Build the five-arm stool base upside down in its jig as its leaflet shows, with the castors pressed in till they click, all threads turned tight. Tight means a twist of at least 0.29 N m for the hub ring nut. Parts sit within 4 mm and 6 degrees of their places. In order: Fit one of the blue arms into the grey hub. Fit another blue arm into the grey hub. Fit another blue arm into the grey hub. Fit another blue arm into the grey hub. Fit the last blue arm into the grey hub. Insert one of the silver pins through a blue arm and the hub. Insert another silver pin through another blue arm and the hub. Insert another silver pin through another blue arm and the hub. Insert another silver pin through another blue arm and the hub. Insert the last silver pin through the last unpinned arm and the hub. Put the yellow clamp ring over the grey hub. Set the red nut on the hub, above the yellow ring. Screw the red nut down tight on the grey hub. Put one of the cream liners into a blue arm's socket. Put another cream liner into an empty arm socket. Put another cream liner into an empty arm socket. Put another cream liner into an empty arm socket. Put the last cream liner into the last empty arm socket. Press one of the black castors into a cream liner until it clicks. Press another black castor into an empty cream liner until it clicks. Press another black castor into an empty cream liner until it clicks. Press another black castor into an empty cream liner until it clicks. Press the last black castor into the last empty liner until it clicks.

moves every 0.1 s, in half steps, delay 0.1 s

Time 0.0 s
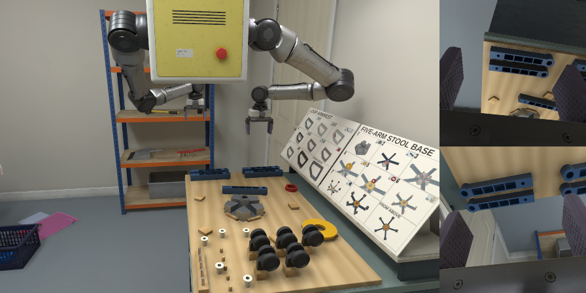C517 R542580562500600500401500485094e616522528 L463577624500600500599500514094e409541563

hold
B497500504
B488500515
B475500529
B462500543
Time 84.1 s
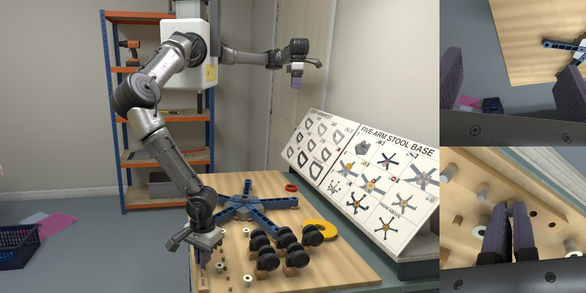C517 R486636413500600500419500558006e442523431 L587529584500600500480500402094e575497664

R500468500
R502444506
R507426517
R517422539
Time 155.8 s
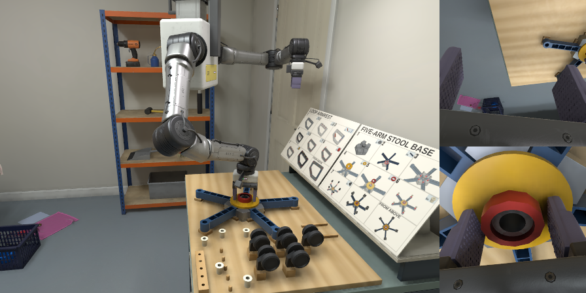C517 R522631496500600500400500494066e465553447 L587529584500600500480500402094e575497664

R500500500501412502500
R500500500501436502500
R500500500502466499500
hold
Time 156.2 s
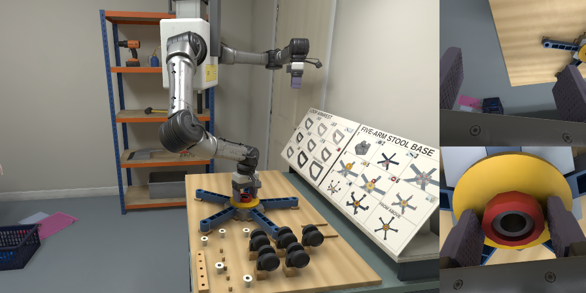C517 R522631496500600500415500447066e469550445 L587529584500600500480500402094e575497664

R500500500500500500500
hold
R501500502500500500460
R500500500500500500460
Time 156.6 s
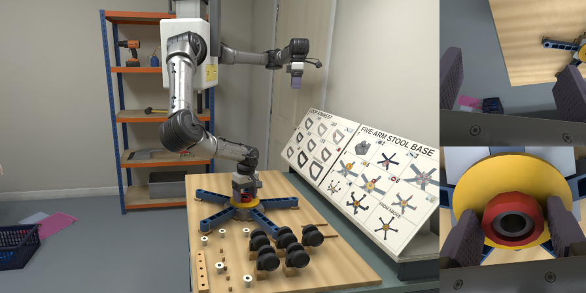C517 R522631496500600500415500447066e469550445 L587529584500600500480500402094e575497664

R500500500500500500460
R500500500500500500460
R500500500500500500460
R500500500500500500490
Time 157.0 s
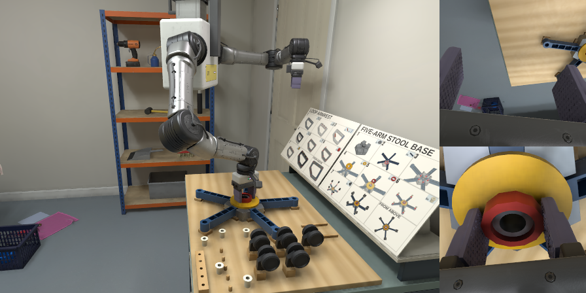C517 R522631496500600500415500447055e469550445 L587529584500600500480500402094e575497664

R500500500500504500490
R500500500500524500490
R501500502500548500500
R501500502500576500500
R501500502500598500500
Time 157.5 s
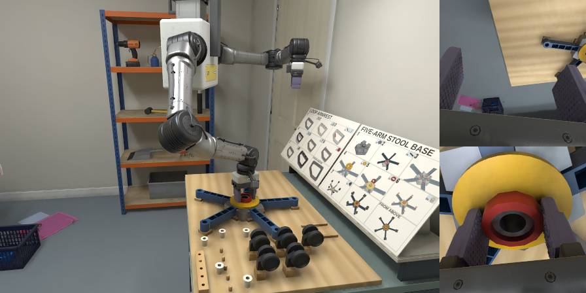C517 R522631496500600500405500470055e466552446 L587529584500600500480500402094e575497664

R500500500500608500500
R500500500500612500500
R501500502500614500500
R501500502500614500500e461534539
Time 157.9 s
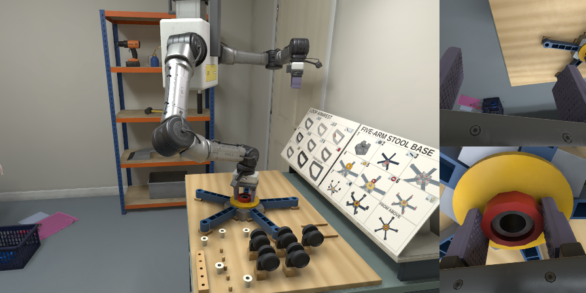C517 R522631496500600500413500549055e459558452 L587529584500600500480500402094e575497664

R501500502500612500500
R501500502500612500500
R501500502500612500500
R501500502500612500500
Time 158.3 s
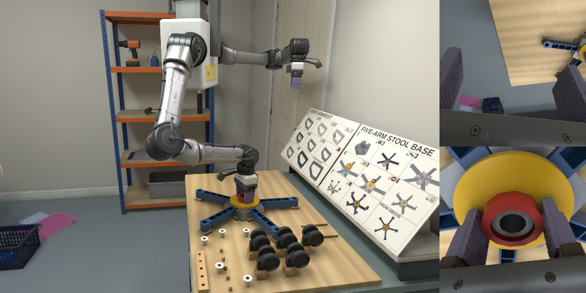C517 R522631496500600500479500598055e451565462 L587529584500600500480500402094e575497664

R501500502500612500500
R501500502500614500500
R501500502500614500500
R501500502500612500500
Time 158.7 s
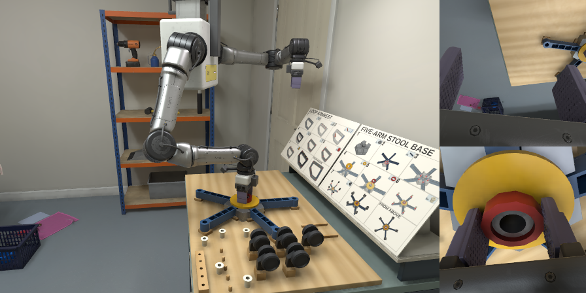C517 R522631496500600500560500580055e444573477 L587529584500600500480500402094e575497664

R501500502500612500500
R501500502500612500500
R501500502500612500500
R501500502500608500500
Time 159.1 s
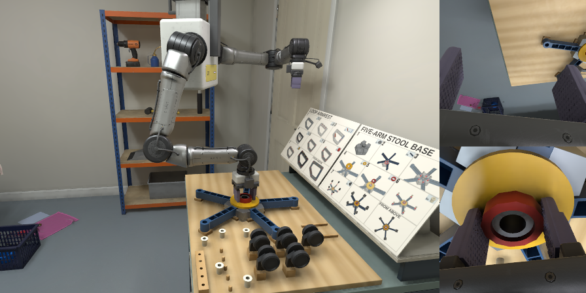C517 R522631496500600500600500509055e441579498 L587529584500600500480500402094e575497664

R501500502500586500500
R501500502500564500500
R501500502500548500500
R501500502500538500500e507502532
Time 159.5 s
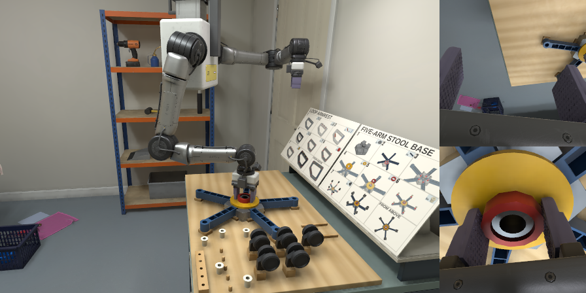C517 R522631496500600500587500451055e442581514 L587529584500600500480500402094e575497664

R501500502500528500500
R501500502500522500500
R501500502500514500500
hold
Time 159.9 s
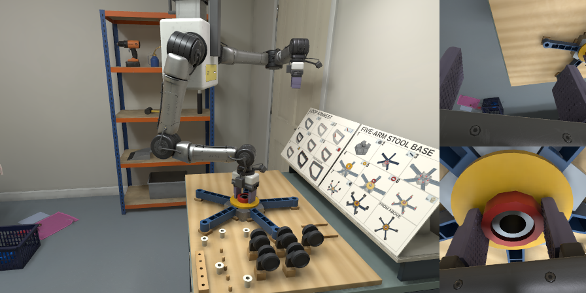C517 R522631496500600500577500436055e443581517 L587529584500600500480500402094e575497664

hold
R501500502500504500511
hold
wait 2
R500500500500504500500
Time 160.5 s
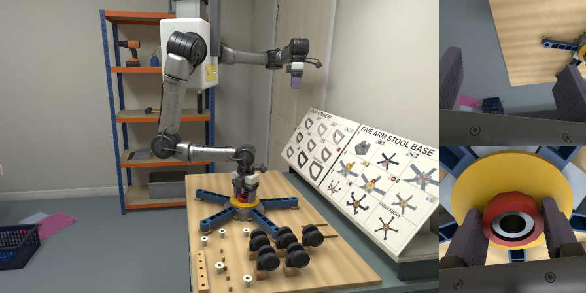C517 R522631496500600500576500435065e443582517 L587529584500600500480500402094e575497664

hold
R500492500
R500476500
R500452500
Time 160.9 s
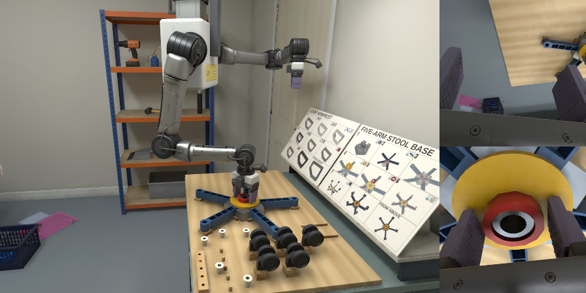C517 R522630496500600500575500434066e443582518 L587529584500600500480500402094e575497664

R499424498
R500404500e509502492
R502394499e517504486
R502410499e521504488
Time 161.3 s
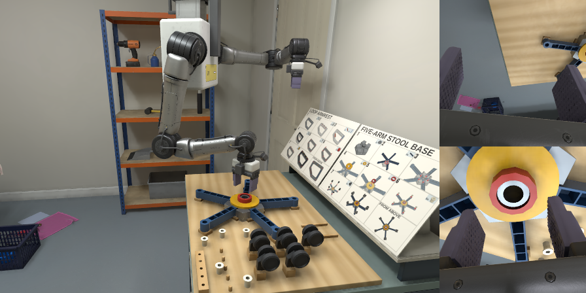C517 R522612496500600500575500434066e445582517 L587529584500600500480500402094e575497664

R500448500
R499474503
R511478498499500496500e500498440
R518476498e489482353
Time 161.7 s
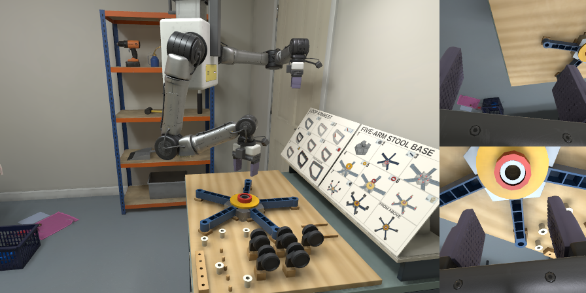C517 R523601496501600500575500434066e447582511 L587529584500600500480500402094e575497664

R499480496501500502500e486458304
R484486498502500506500e492458356
R487486502e501480437
R497484507e506496484
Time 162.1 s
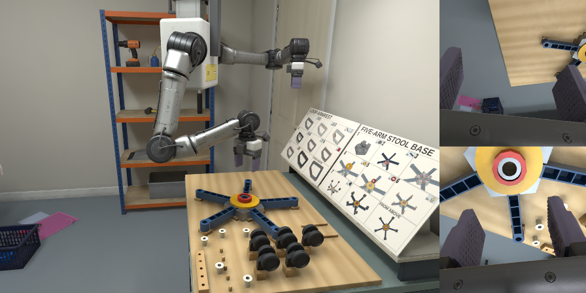C517 R522597496500600499575500434066e446576483 L587529584500600500480500402094e575497664

R501480502e508496487
R501480497e510492479
R501476497e512486461
R503448501e533458405
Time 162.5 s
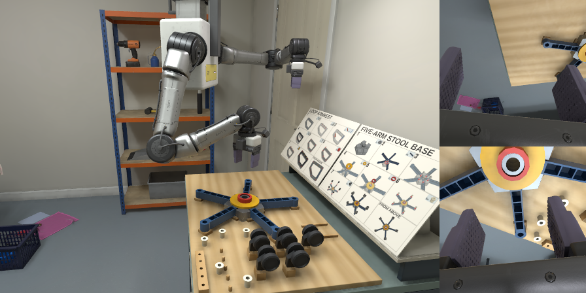C517 R522593496500600500575500434066e448574478 L587529584500600500480500402094e575497664

R502420499e553430368
R499426496e550432391
R497454499e532456437
R498480504e517478472
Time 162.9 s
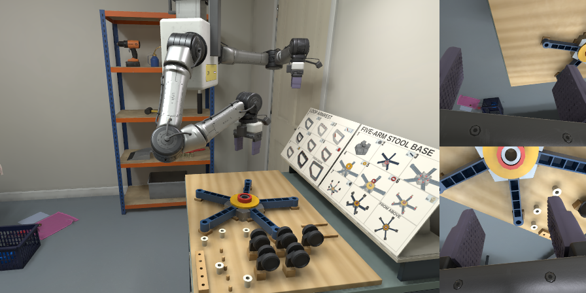C517 R522579496500600499575500434066e457561456 L587529584500600500480500402094e575497664

hold
hold
R500500500
hold
R503498501500498500500
